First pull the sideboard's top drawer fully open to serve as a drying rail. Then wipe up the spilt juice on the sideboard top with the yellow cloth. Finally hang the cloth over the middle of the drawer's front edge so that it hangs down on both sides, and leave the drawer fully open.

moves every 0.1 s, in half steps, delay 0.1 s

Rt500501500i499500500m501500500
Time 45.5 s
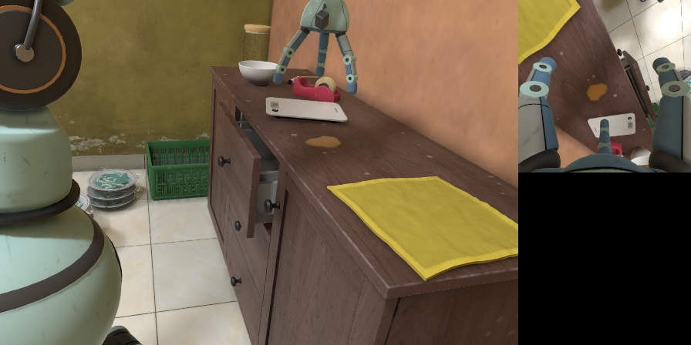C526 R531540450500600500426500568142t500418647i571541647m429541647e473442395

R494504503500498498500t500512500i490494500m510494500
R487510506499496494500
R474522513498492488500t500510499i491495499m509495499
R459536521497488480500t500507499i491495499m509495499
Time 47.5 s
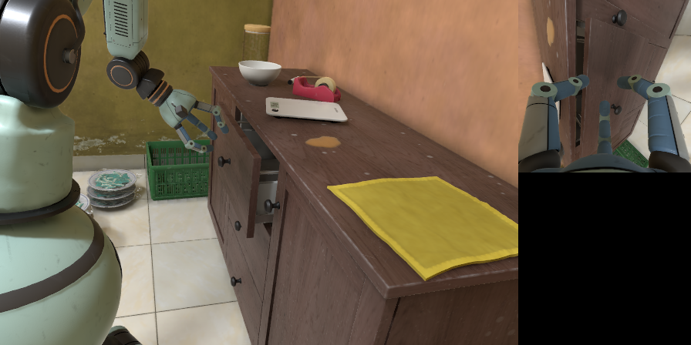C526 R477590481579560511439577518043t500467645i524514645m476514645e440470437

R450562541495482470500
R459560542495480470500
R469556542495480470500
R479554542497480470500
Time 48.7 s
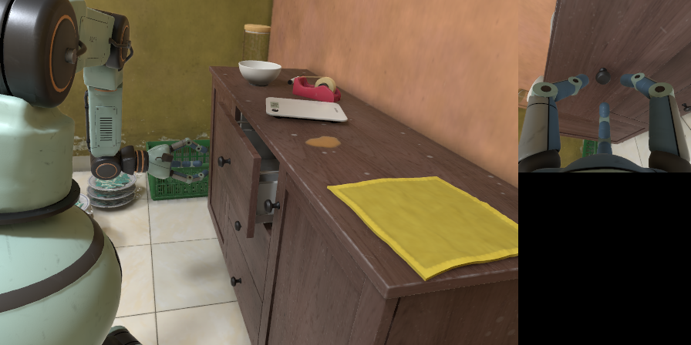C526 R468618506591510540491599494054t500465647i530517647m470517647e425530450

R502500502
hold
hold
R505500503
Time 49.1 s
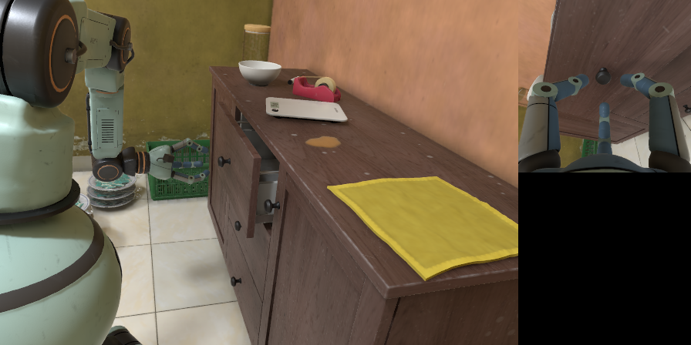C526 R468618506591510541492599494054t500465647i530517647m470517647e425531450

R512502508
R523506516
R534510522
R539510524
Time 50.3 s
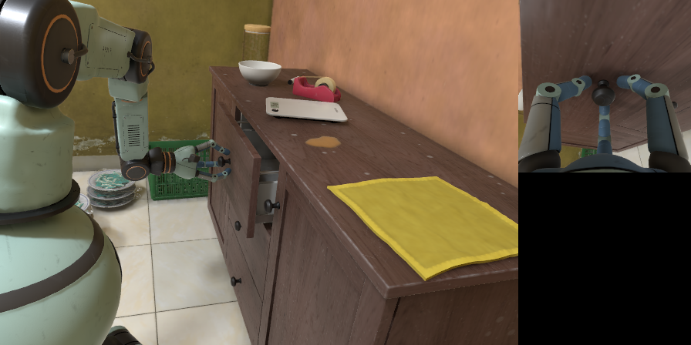C526 R483620514591510541492599494042t500470647i525514647m475514647e435536449

R502500502t500505500i495497500m505497500
Rt500505500i495497500m505497500
Rt500505500i495497500m505497500
R502502502t500505500i495497499m505497499
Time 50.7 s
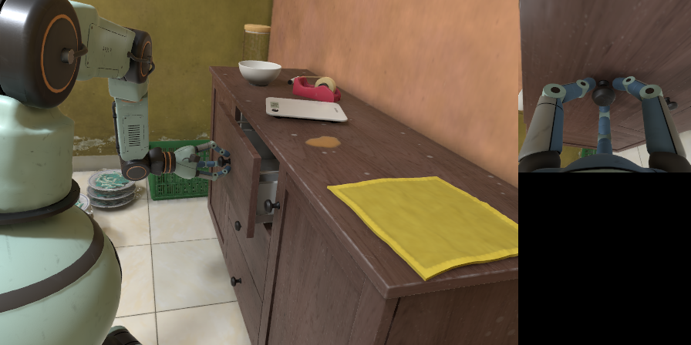C526 R483620514591510541492599494029t500477646i519511647m481511647e435536449

Rt500505500i495497499m505497499
Rt500499500i495497500m505497500
R504502499t500499500m501500500
Rt500502499i499500499m503499498
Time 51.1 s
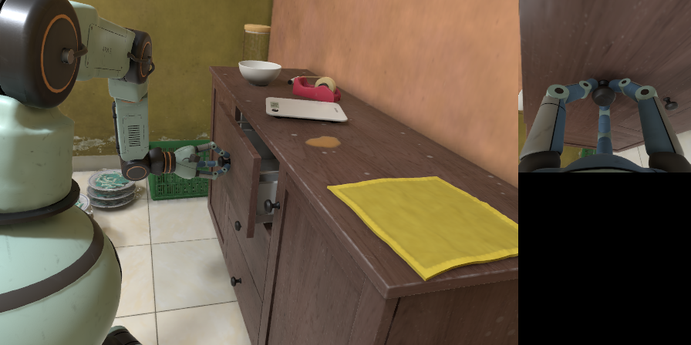C526 R484620514591510541492599494020t500479646i514508647m485509648e435537449

Rt500514494i486492491m516491490
Rt500524488i475485481m528484480
Rt500528484i470482474m534480472
R498502498i472483476m531480473
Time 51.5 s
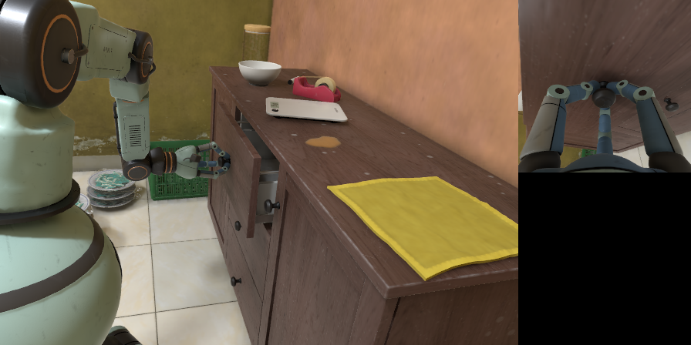C526 R484620515591509541492600494012t500484644i509506644m488508645e435537449

R489504496t500524486i472483476m530481474
R478504492
R455504486
R429504478
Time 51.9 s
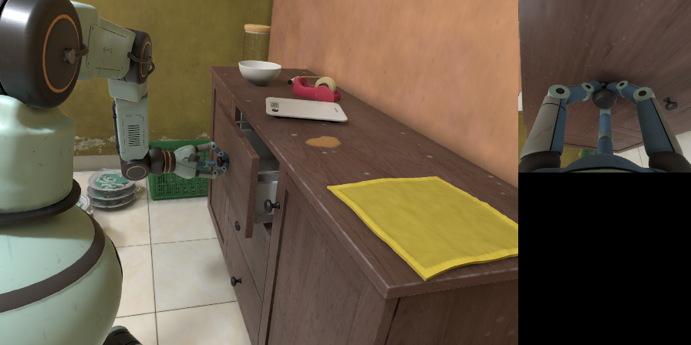C526 R483620514591509540492600494010t500485643i509507644m489508645e435537449

R410502473
R401502471
R401502469
R401502469
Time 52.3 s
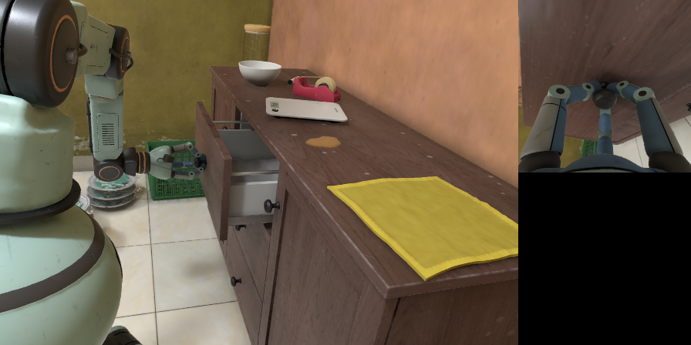C526 R465620509591510540492600494010t500485643i508507644m489508645e424535449

R399502469
R399502469
R399502469
R401502469
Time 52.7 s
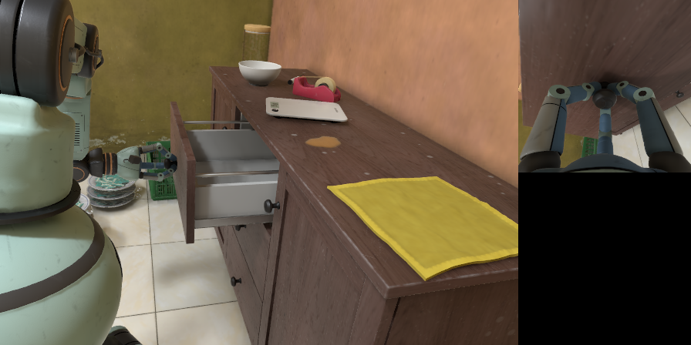C526 R446620504591510540492600494010t500486643i508507644m489508645e411535447

R403502470
R410502471
R427502476
R446502481500498502500
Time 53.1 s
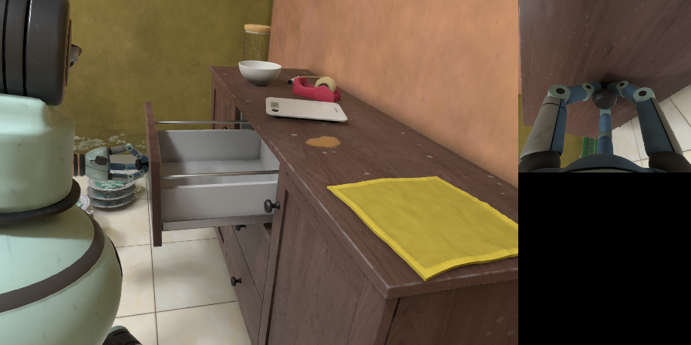C526 R428620498591510540492600494010t500486643i508507644m489508645e398537442

R469502487
hold
R491502494
hold
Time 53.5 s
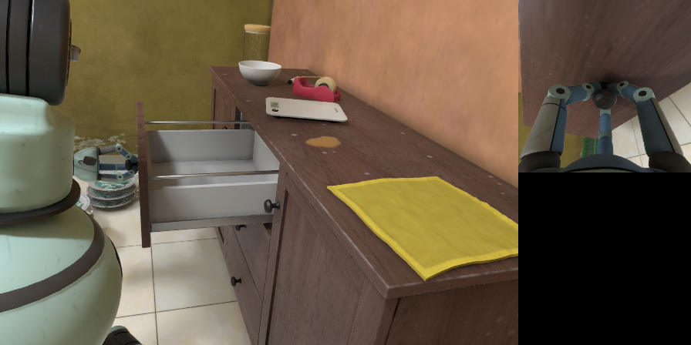C526 R423620497591510540492600494010t500486643i508507644m489508645e394537440

hold
R489502494
R484502493
R480502491
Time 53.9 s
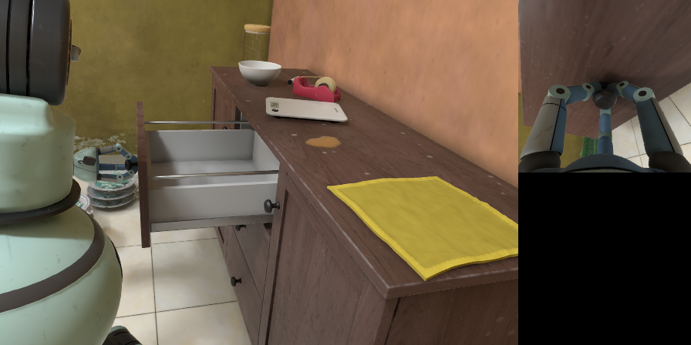C526 R423620497591510540492600494010t500486643i508507644m489508645e394537440

R480502491
R480502491
R480502491
R480502491
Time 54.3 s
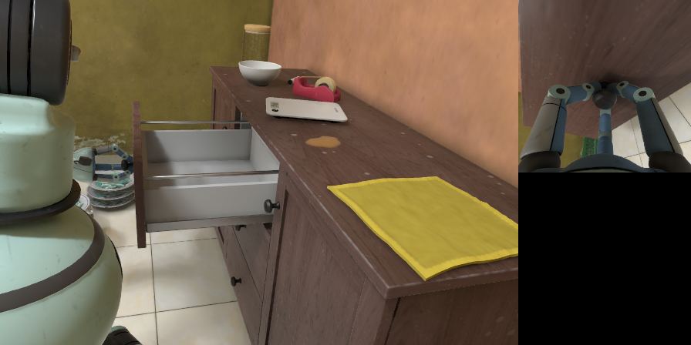C526 R420620496591510540492600494010t500486643i508507644m489508645e393538439

R480502491
R480502491
R478502490
R474502488
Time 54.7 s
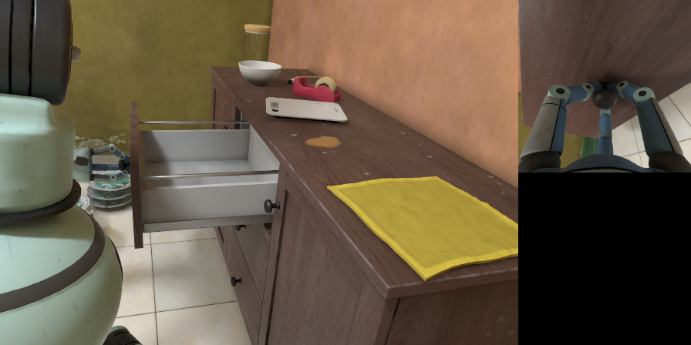C526 R419620496591510540492599494010t500485643i508507644m489508645e392538439

R498500500500500500500
hold
hold
hold
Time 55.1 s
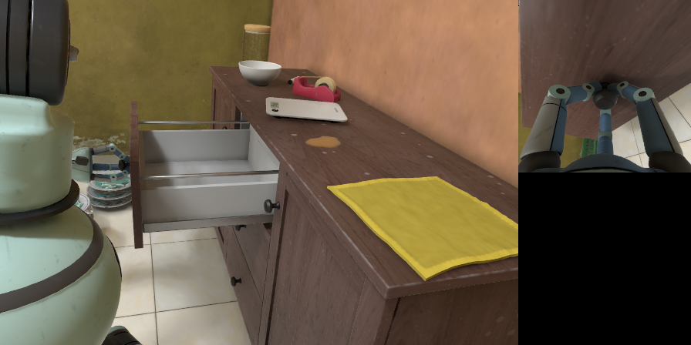C526 R419619496592510539492600494009t500486643i508508644m490508645e392539439

hold
R493502497t500515493i481487486m520487485
R491500497t500504498i495497497m505496497
R489500496t500499500i501501500m499501500
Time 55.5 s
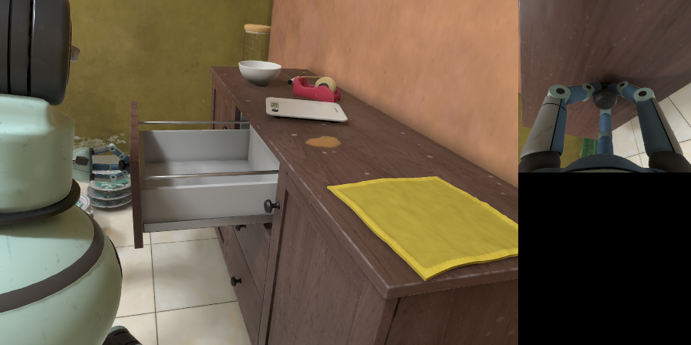C526 R419619496592510539492600494010t500486643i508508644m490508645e392539439

R487500496t500497500i502502500m498501500
R485500495t500493500i507504500m494503499
R483500495t500478501i521510500m480510499
R485500495t500475502i523511500m479510499
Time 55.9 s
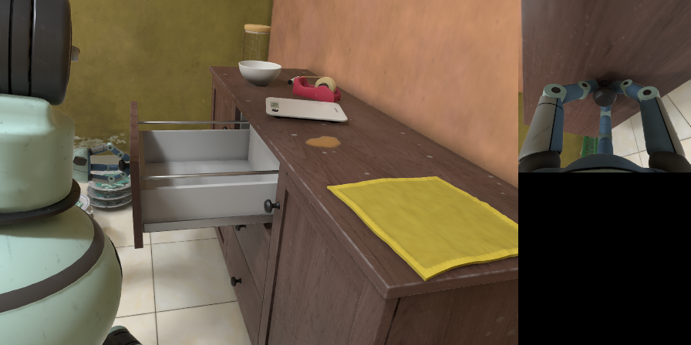C526 R418620496591510540492599494026t500478644i515512645m483512646e391538438

R487500496t500482502i520509500m484507500
R489500496t500498501i507502501m495502500
R487498494t500505501i499499501m501499501
R476494492i496498501
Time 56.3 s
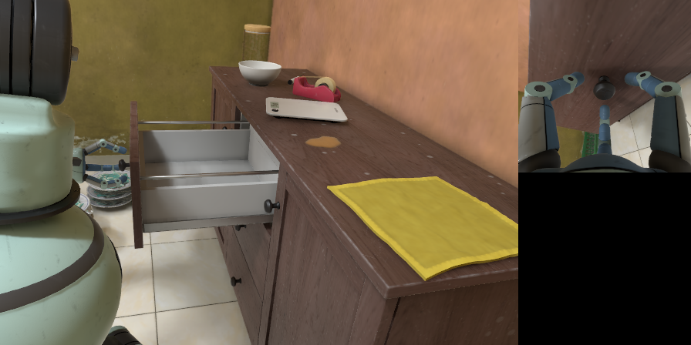C526 R415619495591510540492599494065t500459646i536521646m466520646e389539437

R467484488
R464460478503506506500
R466436469508514513500
R480418469511520518500
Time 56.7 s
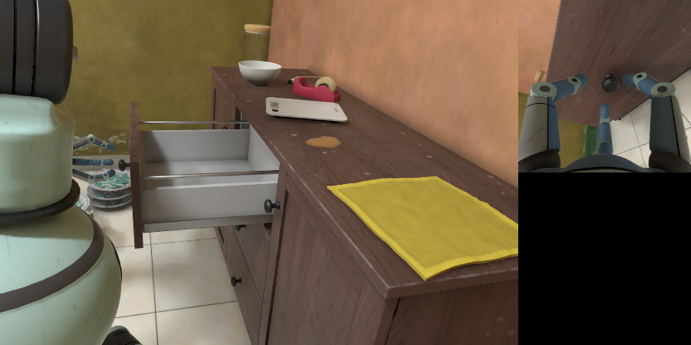C526 R408613491592512537489599496059t500463647i532519647m468519647e385534436

R496406468514524522500
R502402467514526524500
R504402467514528524500
R511410470512528524500
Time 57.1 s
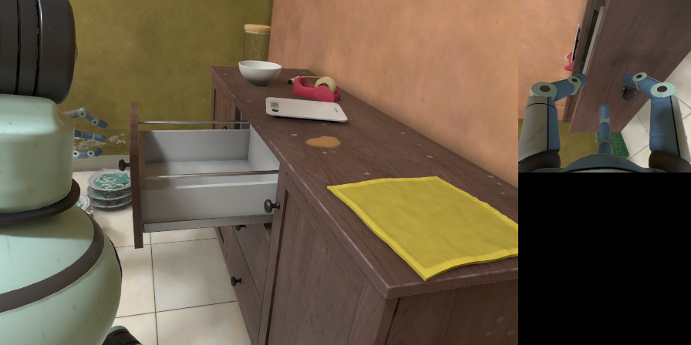C526 R407593483594525524473596510059t500463647i532519647m468519647e384509436

R519422470512526524500
R529432468514526524500
R537440467514528524500t500501500i500499500m501499500
R549446465514528524500t500506498i493496498m507496498
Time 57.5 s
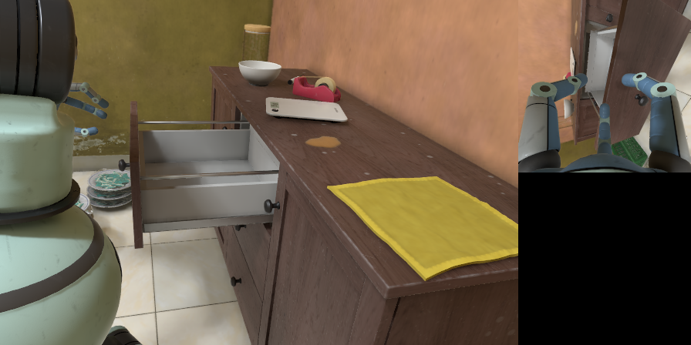C526 R411577476591540510459587526058t500463647i532519647m468519647e391486434

R558454463514526522500t500503500i497498500m503498500
R568462461512526522500t500507499i492495498m508495498
R576470460512526524500t500499501i501501501m499501501
R588476458514526524500i502501501
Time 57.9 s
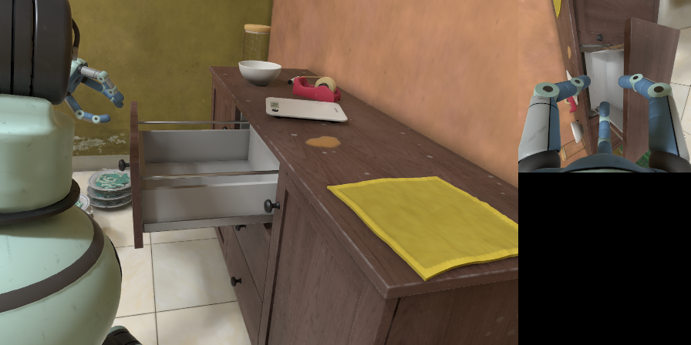C526 R425568467583556497451576543045t500469646i526515645m474515646e405467429

R594484459514524522500
R596490459512524522500
R598494458512526522500m499500500
R598496458512526522500
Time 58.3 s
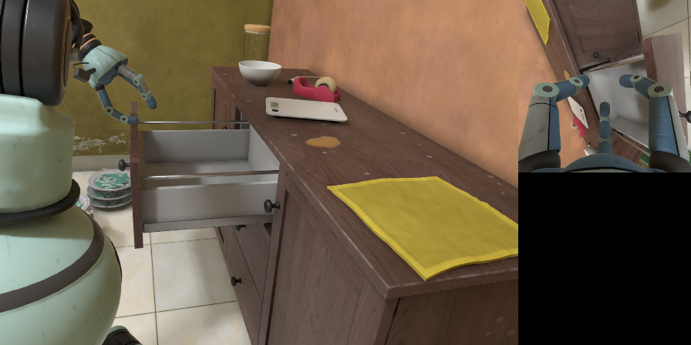C526 R445566458571570490448561560051t500466647i529517647m471517647e424452422

R597496461514524524500
R599496460514524524500
R598496458514524522500
R597496461514524522500
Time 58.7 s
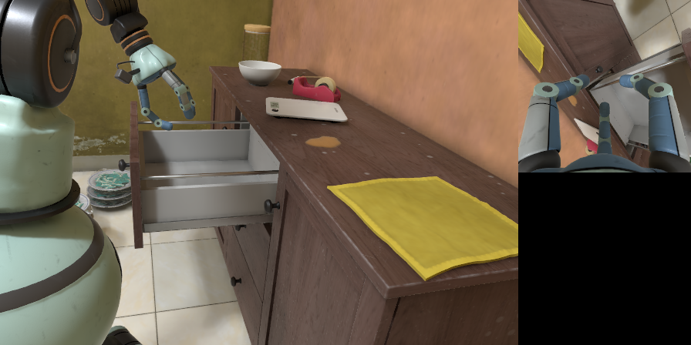C526 R467566448554583486452544576052t500466647i529517647m471517647e442442411

R599496460514524522500
R598496458512524522500
R598498458512524524500
R599498460514524522500
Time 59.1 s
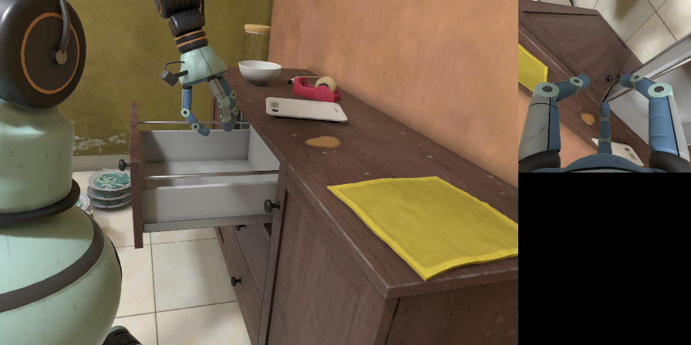C526 R488565439536592486461528588052t500466647i529517647m470517647e453437399

R601496460514524522500
R598496458512522520500
R600498456511520518500
R602498457511520518500
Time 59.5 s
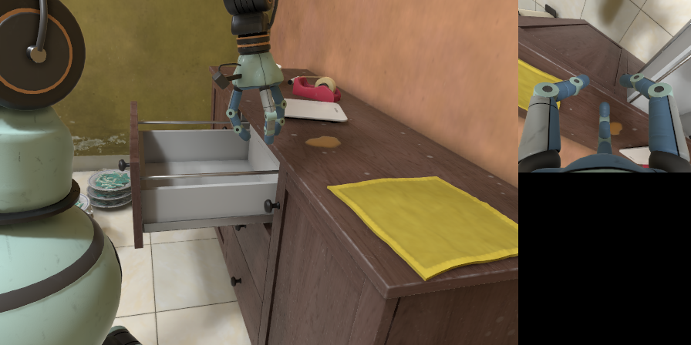C526 R509565430517598491474513596052t500466647i529517647m470517647e462436392

R600498458511520518500
R594500459511520518500
R591502462511516514500
R589516462505508507500
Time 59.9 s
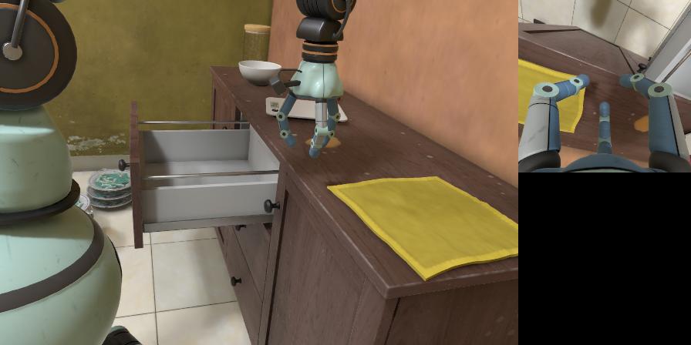C526 R530565421502600499488501599052t500466647i529517647m470517647e474440389

R586534460
R577548464
R561556467
R541544477
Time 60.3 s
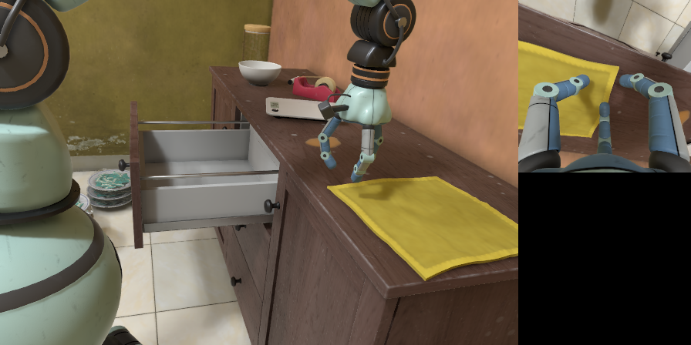C526 R548573412499600500490499599052t500466647i529517647m470517647e488449389

R522528488
R509514494
R502504500500502500500
hold
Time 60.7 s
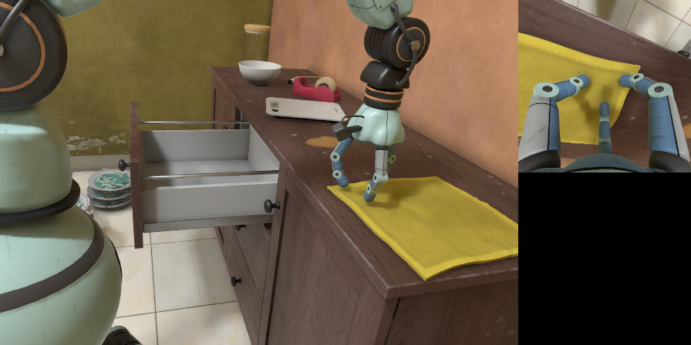C526 R553578410500600500490500599052t500466647i529517647m470517647e495454389

hold
hold
R500504500
R500508500
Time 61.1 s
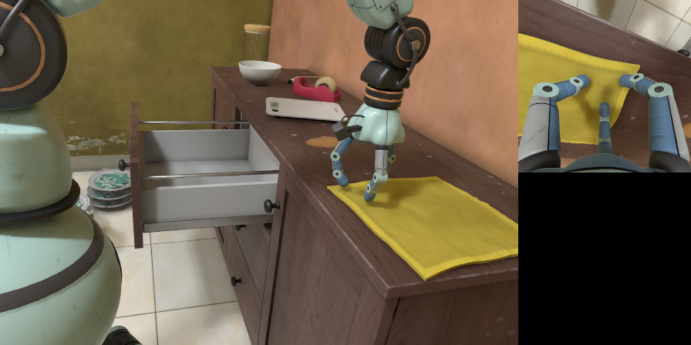C526 R553578410500600500491500600052t500466647i529517647m470517647e495454389

R500510500
R498510502
R498510502
R500510500
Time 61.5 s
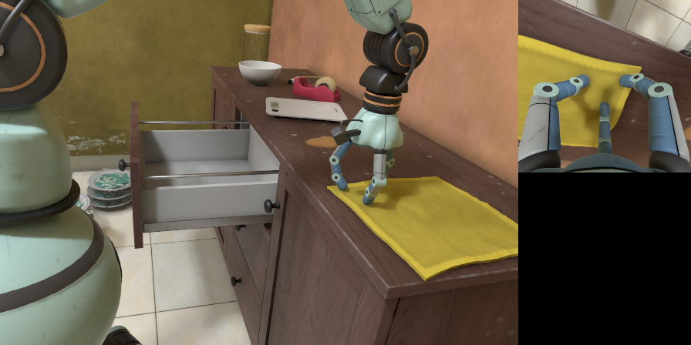C526 R553580410500600500491500600052t500466647i529517647m470517647e495455389

R500510500
R500510500
R500500500
hold
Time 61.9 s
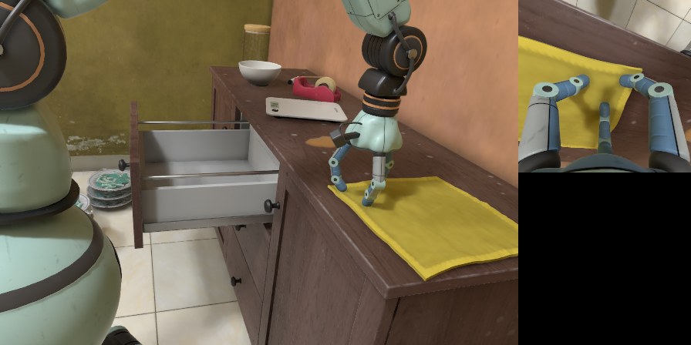C526 R553581410500600500491500600052t500466647i529517646m471517646e496456390

hold
hold
hold
hold
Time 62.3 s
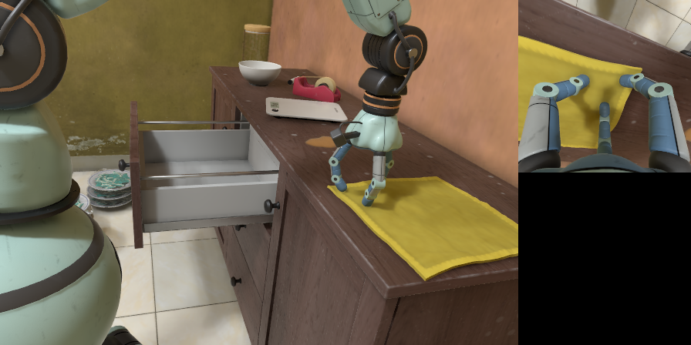C526 R553581410500600500491500600052t500466647i529517647m471517647e496455389

Ri501501500
R500504500
R500506500t500505500i496498500m504498500
hold
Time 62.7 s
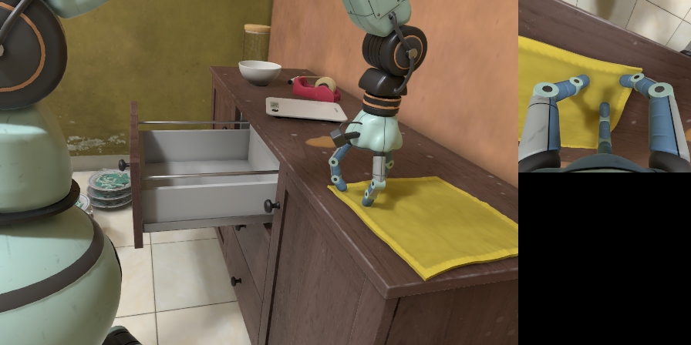C526 R553581410500600500491500600052t500466647i529517646m471517646e496456389

R500504500t500505500
Rt500505500i496498500m504498500
Rt500505500i496498500m504498500
Rt500505500i496498500m504498500
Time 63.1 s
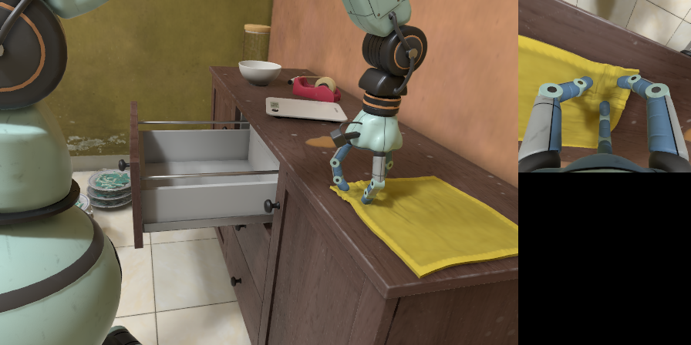C526 R553581410500600500491500600041t500472647i525515646m475515646e496456389

Rt500505500i496498500m504498500
Rt500505500i496498500m504498500
Rt500505500i496498500m504498500
Rt500505500i496497500m504498500
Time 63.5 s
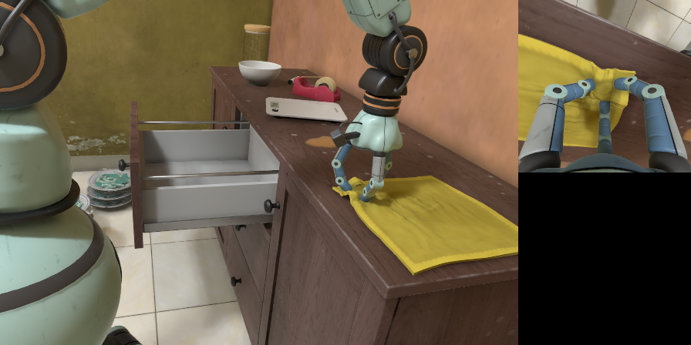C526 R553581410500600500491500600031t500478647i520512646m479513646e496456389

Rt500505500i496497500m504498500
Rt500505500i496498500m504497500
Rt500505500i496498500m504497500
Rt500505500i496498500m504497500
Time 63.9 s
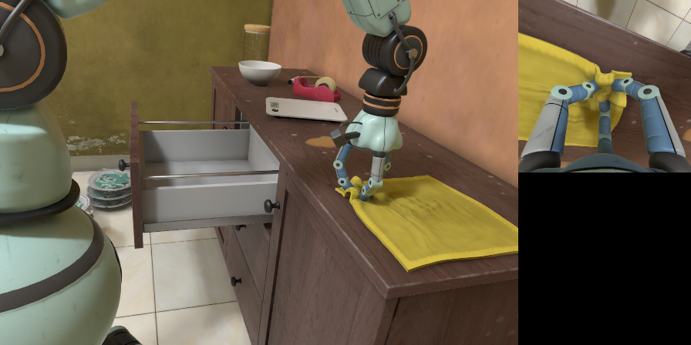C526 R553581410500600500491500600020t500484647i516509646m483510646e496456389

Rt500505500i496498500m504498500
Rt500505500i496498500m504498500
Rt500505500i496497500m504498500
Rt500506500i496497500m504497500
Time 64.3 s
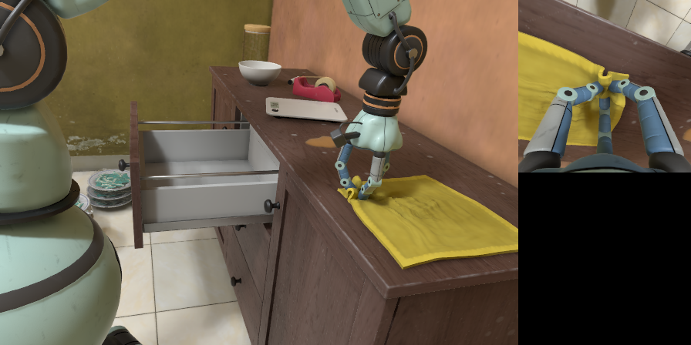C526 R553581410500600500491500600011t500489647i512508647m487508647e496456389

R500504500t500501499i495497500m505497500
Ri499498499m505497499
Rm504497499
Rt500514494i486491492m514492492
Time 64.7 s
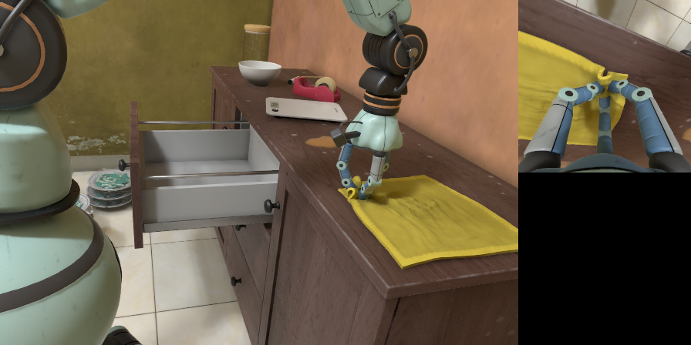C526 R553581410500600500491500600010t500489647i512507647m488507648e496455389

R500504498t500524486i473484480m526485480
Rt500532478i465479468m535480468
R499504506t500530479
R497502517i466479469m533479469
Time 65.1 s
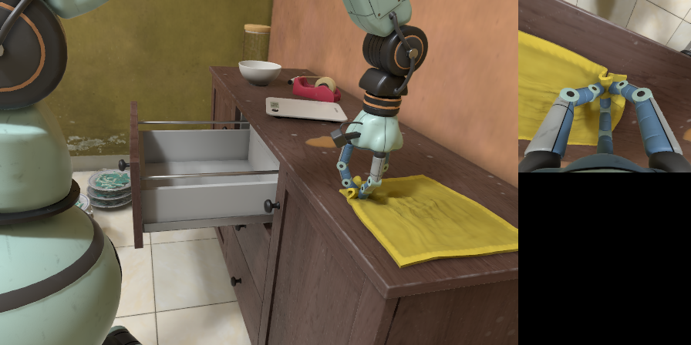C526 R553581410500600500491500600005t500492646i509508646m490507646e496456389

R494502534
R493504552
R493504562
R491504565
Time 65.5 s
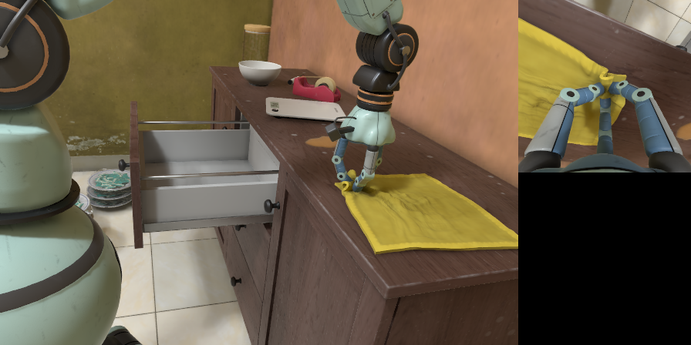C526 R552581419500600500491500600005t500492646i509508646m490507646e495457392

R489504565502500500500
R490504567
R490504567
R491504567
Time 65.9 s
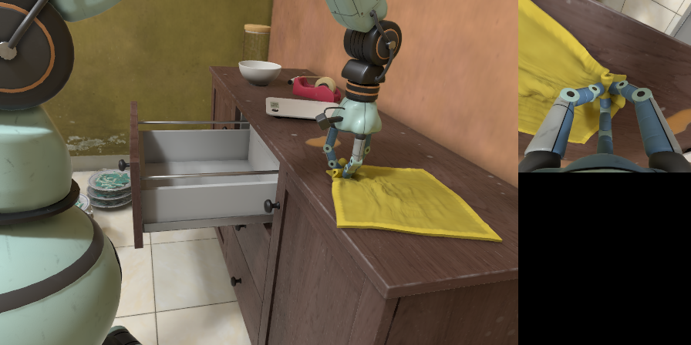C526 R550581433500600501491499600005t500493646i509508646m490507646e494459398

R491504565502500498500
R491504567
R490504569
R490506567
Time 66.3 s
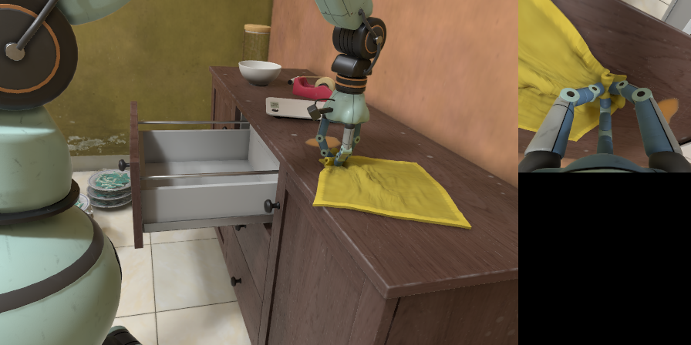C526 R548581447501600501491499600005t500493646i509508646m490507646e493463404

R491506567
R491504565502500500500
R491504565
R492504558
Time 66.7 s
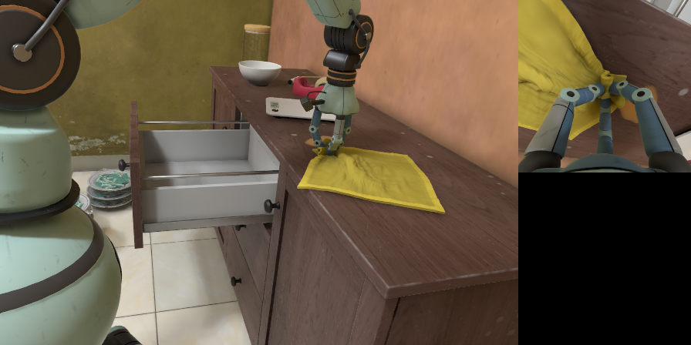C526 R546581461502600502490499600005t500493646i509508646m490507646e492468411

R491504552
R494504544
R493504542
R495504541
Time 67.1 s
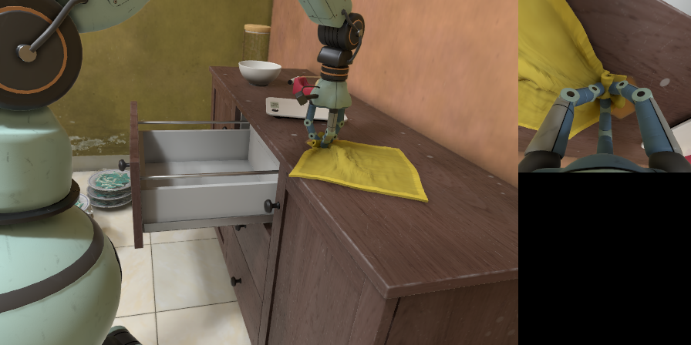C526 R544581471502600502490498600005t500493646i509508646m490507646e491473416

R495504541
R495504540
R493504540
R493504542
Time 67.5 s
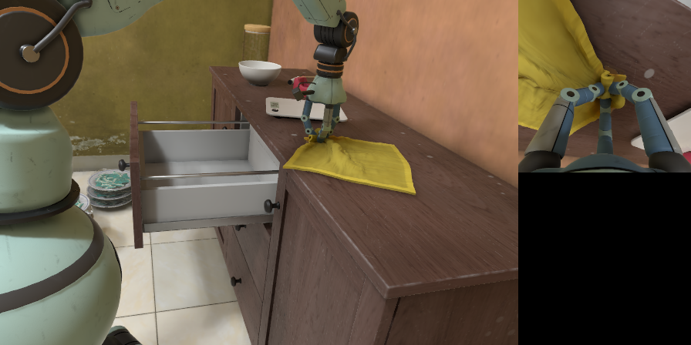C526 R543581480502600502491498600005t500493646i509508646m490507646e491478420

R493504542
R495506541
R495504540
R493504542
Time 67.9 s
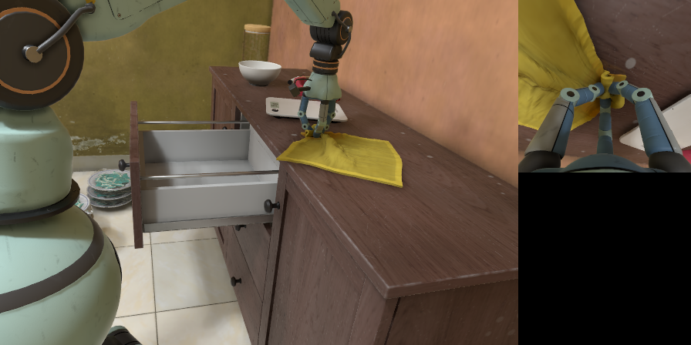C526 R542582488502600502491499600005t500492646i509508646m490507646e490484424

R493506542
R495504541
R495504540
R496506533
